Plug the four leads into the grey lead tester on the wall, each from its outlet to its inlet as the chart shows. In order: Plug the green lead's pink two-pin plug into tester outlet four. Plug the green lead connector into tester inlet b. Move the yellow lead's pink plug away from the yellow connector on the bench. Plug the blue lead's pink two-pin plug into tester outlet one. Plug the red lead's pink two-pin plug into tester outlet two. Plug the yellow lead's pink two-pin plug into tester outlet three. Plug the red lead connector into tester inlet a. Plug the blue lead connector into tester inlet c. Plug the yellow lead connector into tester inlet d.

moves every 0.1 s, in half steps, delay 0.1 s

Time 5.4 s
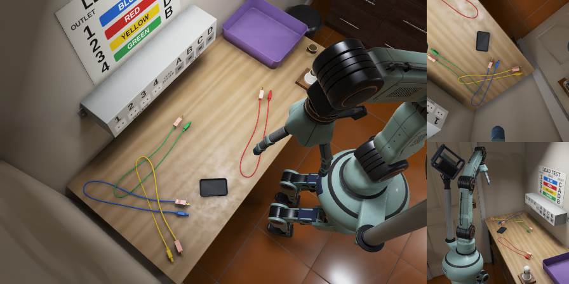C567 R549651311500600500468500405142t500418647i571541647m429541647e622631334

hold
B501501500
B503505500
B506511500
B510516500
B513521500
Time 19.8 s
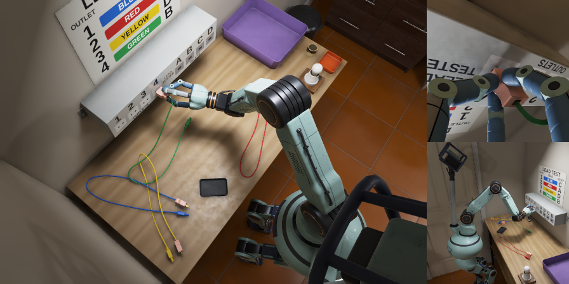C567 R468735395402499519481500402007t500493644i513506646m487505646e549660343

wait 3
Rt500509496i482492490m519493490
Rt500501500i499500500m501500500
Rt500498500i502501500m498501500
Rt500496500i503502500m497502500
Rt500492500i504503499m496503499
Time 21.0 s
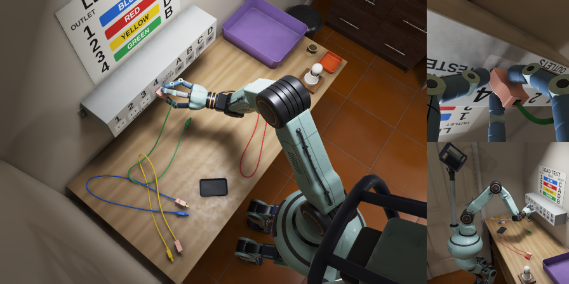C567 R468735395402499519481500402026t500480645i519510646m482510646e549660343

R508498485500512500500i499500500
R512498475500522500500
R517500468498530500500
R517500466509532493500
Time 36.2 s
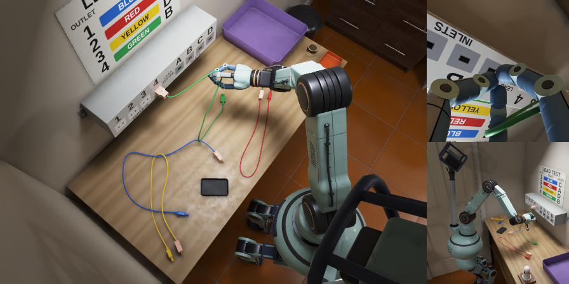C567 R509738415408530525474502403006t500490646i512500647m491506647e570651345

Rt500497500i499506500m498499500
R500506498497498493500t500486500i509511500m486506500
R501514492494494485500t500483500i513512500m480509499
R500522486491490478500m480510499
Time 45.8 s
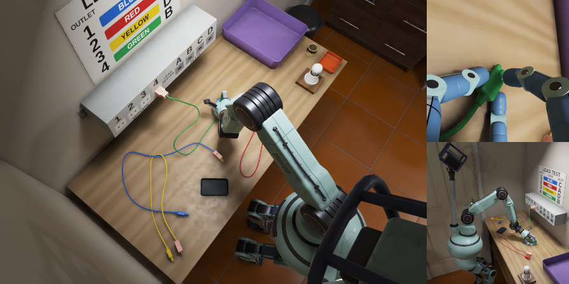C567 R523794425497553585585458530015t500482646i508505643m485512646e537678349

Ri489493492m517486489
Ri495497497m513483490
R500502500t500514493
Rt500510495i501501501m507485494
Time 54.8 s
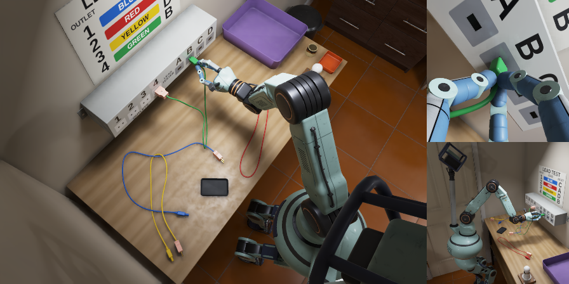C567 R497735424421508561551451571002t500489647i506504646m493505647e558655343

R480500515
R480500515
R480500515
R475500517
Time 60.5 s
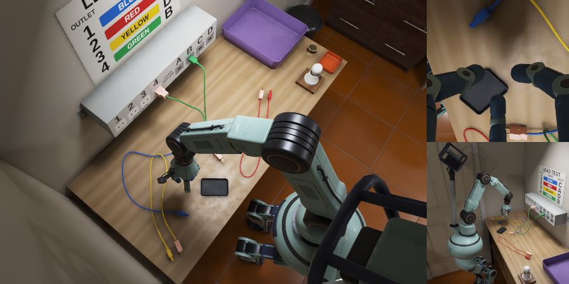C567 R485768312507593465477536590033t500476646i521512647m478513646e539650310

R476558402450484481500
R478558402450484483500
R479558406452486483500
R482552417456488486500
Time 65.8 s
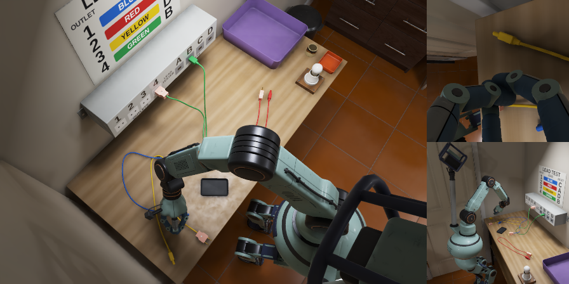C567 R479771284497580440487559580000t500512632i504500643m496493640e535652307

R497500504
Ri501504501m498505502
Rt500486508
Rt500493504i497502499
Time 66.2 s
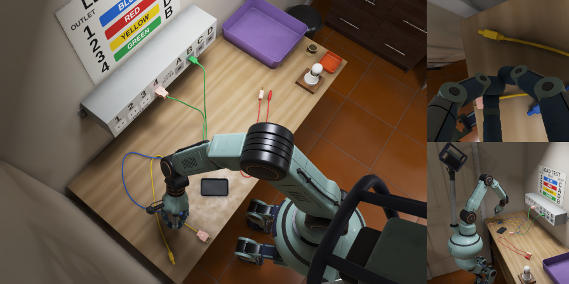C567 R479771285495582443488557582004t500493646i511504647m488501647e535652307

R500500500t500496502m503502500
R502500502t500498499i501502500m501504500
R510502512498498500500t500486499i512507500m490510500
R525502524496496497500t500484499i514509500m487510500
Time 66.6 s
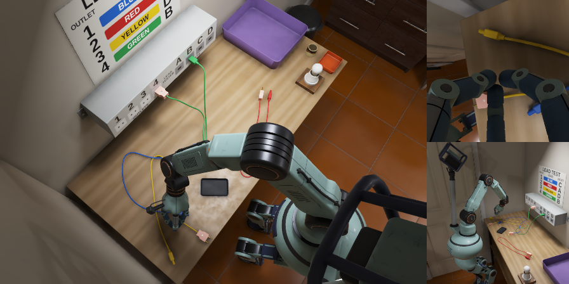C567 R479771285495582442488557581006t500489647i510505647m490504647e535652307

R543504540495492495500
R557506555493488493500
R571510569491484491500
R580512576491482491500i501500500
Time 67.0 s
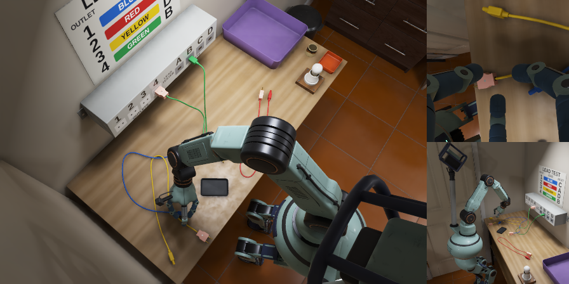C567 R490772295503579439485561578036t500473647i522513647m478513647e536653314

R583512581489482492500
R585512583489482492500
R585512581489482490500
R585512581489480490500
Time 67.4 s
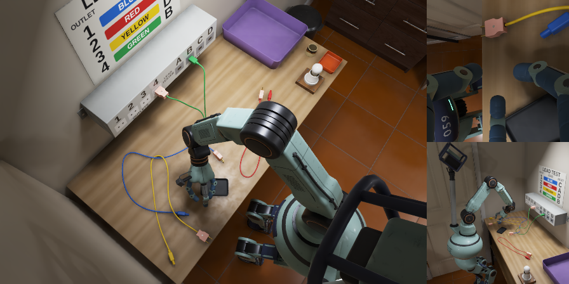C567 R508774313515573434478568570037t500473647i523513647m477513647e538657325

R587514581487480490500
R585516581487480490500
R579526580487480492500
R574538577487480492500
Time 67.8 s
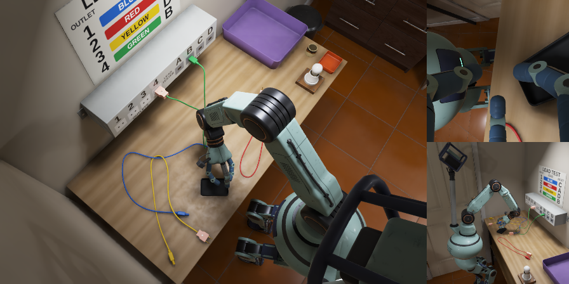C567 R529778332530564429473577558037t500473647i523513647m477513647e539665339

R557546569487480490500
R534548557489480490500
R495536548493486495500
R461520545496492497500
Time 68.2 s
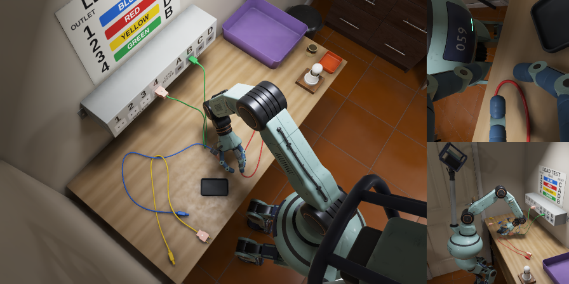C567 R536787345542556428471583548037t500473647i523513647m477513647e537679350

R436512553
R420510563
R425508560
R439506548
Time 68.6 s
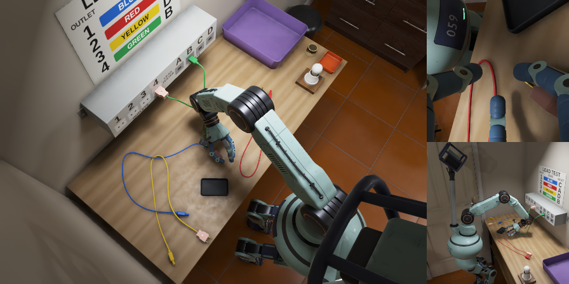C567 R523788356544555429471583547037t500473647i523513647m477513647e532692353

R455504534
R469504522
R484502510
R495500503
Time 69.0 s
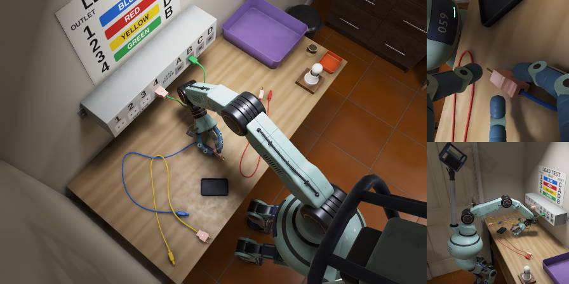C567 R514789363544555429471583547037t500473647i523513647m477513647e530700355

hold
R500500500
hold
R501502504496496497500
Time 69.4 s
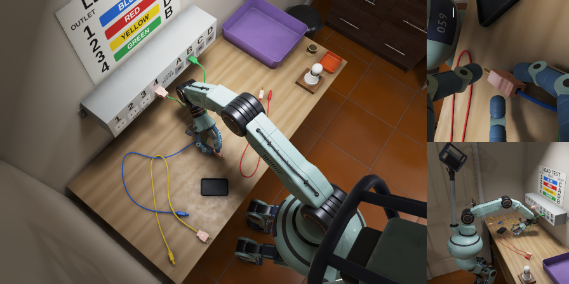C567 R514789363544555429471583547037t500473647i523513647m477513647e530700355

R503506510493490493500
R505512505491490493500
R511518495493492495500
R514518490
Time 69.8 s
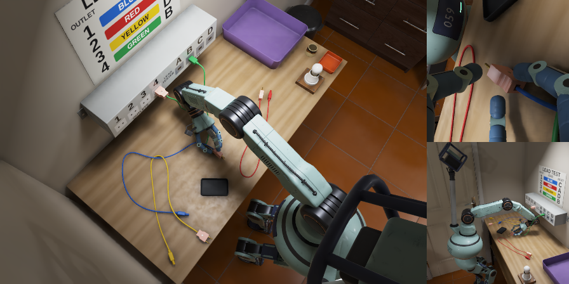C567 R515791364550549429472587540037t500473647i523513647m477513647e529707356

R512516486
R508512487
R505508491
R503504496
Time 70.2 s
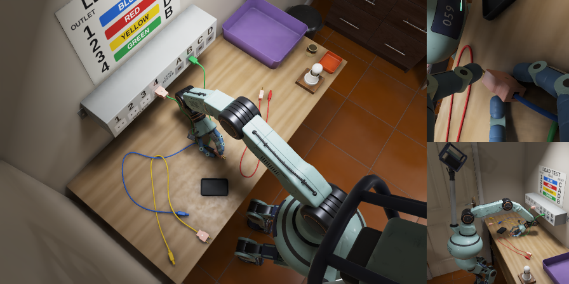C567 R518794361551549429472587540037t500473647i523513647m477513647e528706355

hold
Rt500505500i496498500m505497500
Rt500512500i489494500m511494500
R500502500t500512500m511494500
Rt500509500i492495500
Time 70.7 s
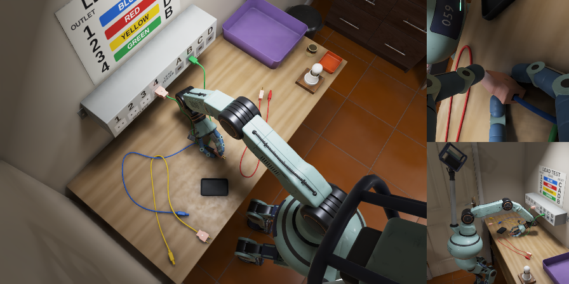C567 R518794361551549429472587540024t500481647i518510647m483510647e528706355

Rt500507497i491495496m510494495
Rt500510496i489494495m512493494
Rt500511495i488494494m514492493
Rt500512495i487494493m514492493
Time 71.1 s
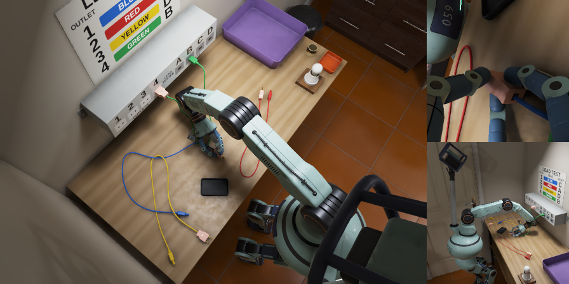C567 R518794361551549429472587540017t500483647i514507647m485508648e528707355

Rt500512495i486493493m515492492
Rt500513494i486493492m516491491
Rt500514494i485493492m517490491
Ri484492491m518490490
Rt500515493i483492490m519489489
Rt500516492i482491489m520489488
Rt500517492i481491489m521488487
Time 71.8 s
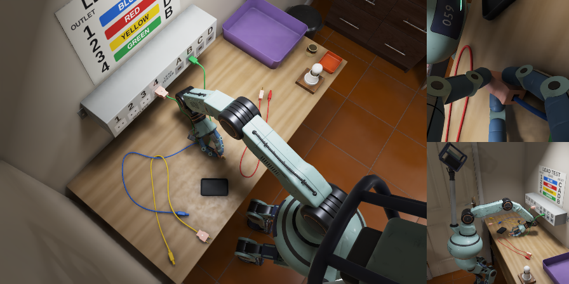C567 R518794361551549429472587540015t500484647i513505646m486508647e528707355

Rt500517491i480491488m522488486
Rt500518491i479491487m523487485
Rt500519490i478490486m524486484
R500498500
R502490498t500520490i477489485m526485483
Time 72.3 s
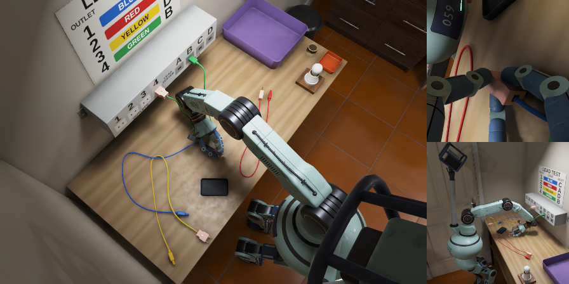C567 R518794361551549429472587540014t500485646i513504646m486508647e528706355

R511484492t500520489i476489484m527485482
R525482481t500517490i476490484m527486482
R548482462t500513492i477492486m525487484
R568482445t500514492i476491485m526486483
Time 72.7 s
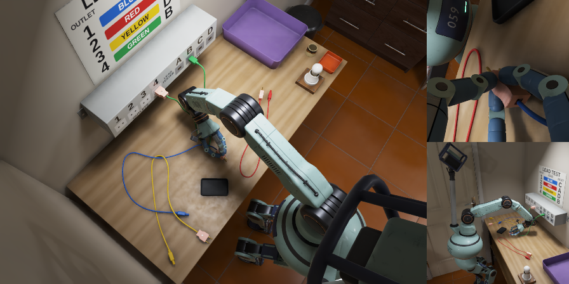C567 R524790357551549429472587540009t500491644i513502645m487506647e530697354

R584484433
R591486430t500516490i473490482m529485480
R573484442508506503500t500519488i471488479m531484476
R544480458517514508500i470488478m532483476
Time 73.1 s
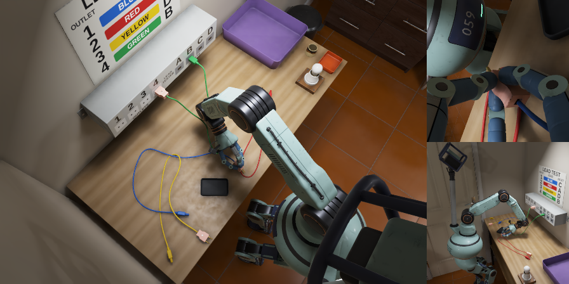C567 R542787342548553430471585544008t500491644i513502645m487506647e535680350

R506470475528524514500m532483475
R474458484536532517500i470488477
R457452490540536520500t500517489i471489480m530483477
R449454493540536520500t500512493i477493486m524486484
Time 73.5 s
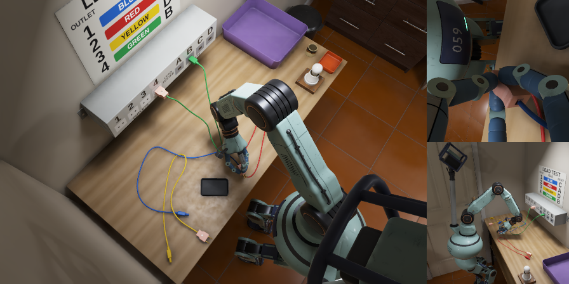C567 R537780339526573437474568568008t500492644i513502645m487507647e545660339

R444456494540536520500t500513492i476492485m525485482
R440458495542536520500t500512493i477493486m524486483
R436462493541534522500t500514492i474492484m527485481
R434464495541532522500t500513492i476493485m526485482
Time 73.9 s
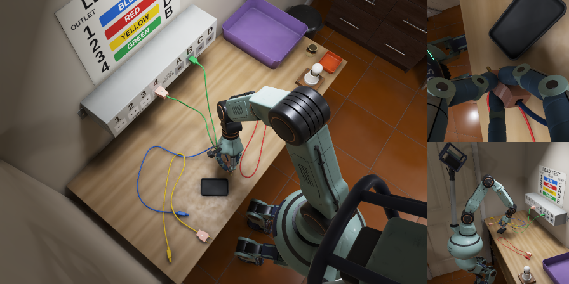C567 R521770338496593463488536592008t500491644i513502645m487507647e555644322

R434464495541532522500t500516490i473491482m528484479
R432464496541534526500t500518488i471490479m531482476
R430466496540534528500t500519488i469489478m532482475
R430466498538534530500
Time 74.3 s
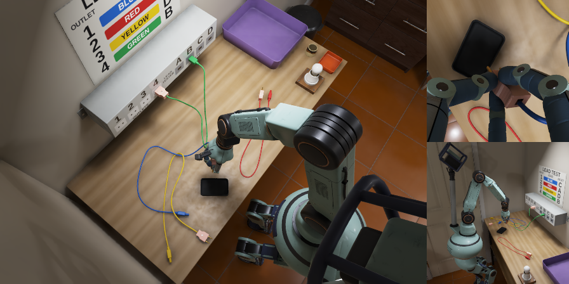C567 R508764338476597492506510599008t500492644i513502645m487507647e564636306

R430466498536532531500
R431468500534532533500
R429470502531532537500
R429470502531532539500
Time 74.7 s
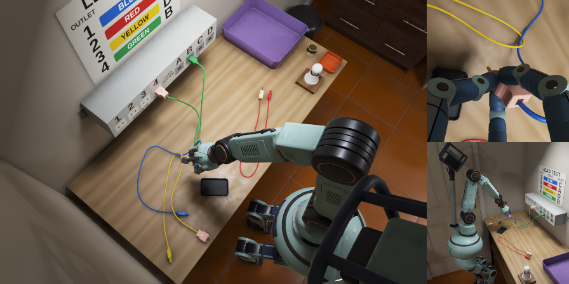C567 R492757339454586524530490595008t500492644i513502645m487507647e568634300

R431470500531532539500
R431470500531530539500
R433472501529528540500
R433470502529528540500
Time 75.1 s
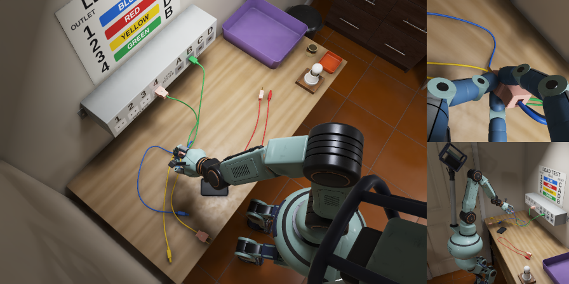C567 R477749340441562552555483582008t500492644i513502645m487507647e559636299

R435468503530526543500i469490478m532481474
R439470501530524543500
R441472504530524543500
R445472506530526545500
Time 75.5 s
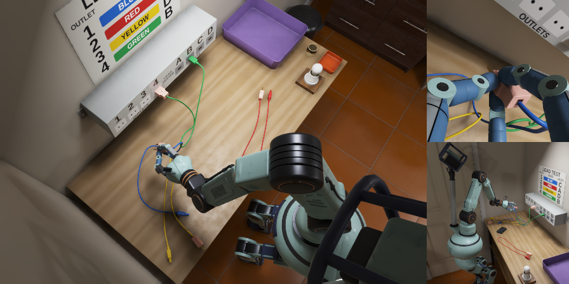C567 R462741341440525576576490564007t500492644i513502645m487507647e542645296

R449476507530526545500
R450482509530526545500
R452490511528526542500
R455496516529524538500
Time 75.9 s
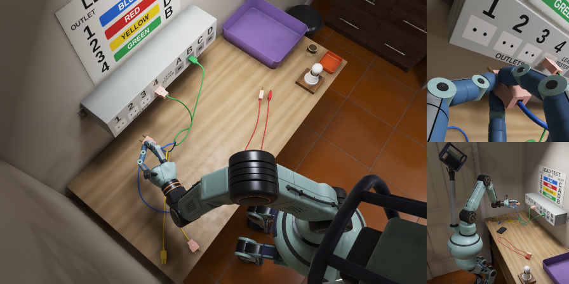C567 R452736343453491588588505547007t500492644i513502645m487507647e523661293

R456500524522518529500
R457502532514510518500
R463500531507504507500
R471500522
